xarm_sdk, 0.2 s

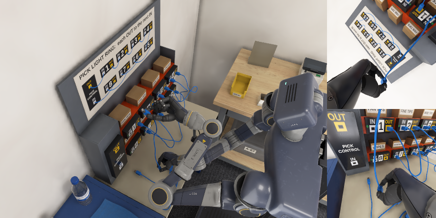R 480 99 118, 35 44 -82, 79 -61 1, 1, tips 14 36 124, 17 60 125, 6 44 67, -10 40 59, -21 40 53. L 511 129 569, 76 64 8, -64 77 0, 4, tips 15 -33 123, 16 -59 124, 7 -46 63, -10 -43 55, -22 -42 51. Base. Camera 194 637 1280, 30 -58 -76, -89 -46 1
right.set_servo_cartesian([479.7, 99.1, 118.5, 179.5, -34.6, 52.4])
right.set_gripper_position(11)
right.move_thumb(14.1, 35.6, 123.6)
right.move_index(16.6, 59.8, 125.0)
right.move_middle(6.4, 44.0, 66.8)
right.move_ring(-9.6, 40.4, 58.9)
right.move_little(-21.2, 40.1, 53.5)
left.set_servo_cartesian([510.6, 129.5, 569.4, -0.8, 85.2, 39.2])
left.set_gripper_position(36)
left.move_thumb(15.0, -33.1, 123.2)
left.move_index(15.8, -58.9, 124.4)
left.move_middle(6.6, -45.5, 62.5)
left.move_ring(-9.8, -43.3, 55.5)
left.move_little(-21.7, -41.6, 50.7)
base.move(0.0, 0.0, 0.0)

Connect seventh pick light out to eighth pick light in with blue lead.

right.set_servo_cartesian([475.6, 90.1, 124.6, 177.1, -25.6, 56.6])
right.set_gripper_position(0)
right.move_thumb(20.1, 66.6, 108.6)
right.move_index(21.5, 28.5, 109.1)
right.move_middle(6.4, 44.0, 63.8)
right.move_ring(-9.6, 41.4, 56.9)
right.move_little(-21.2, 41.1, 51.5)
left.set_servo_cartesian([510.7, 129.9, 569.4, -0.8, 85.2, 39.1])
left.set_gripper_position(0)
left.move_thumb(16.9, -45.4, 119.2)
left.move_index(17.6, -46.7, 120.3)
left.move_middle(6.6, -45.6, 62.8)
left.move_ring(-10.2, -43.6, 55.6)
left.move_little(-22.1, -41.4, 51.2)
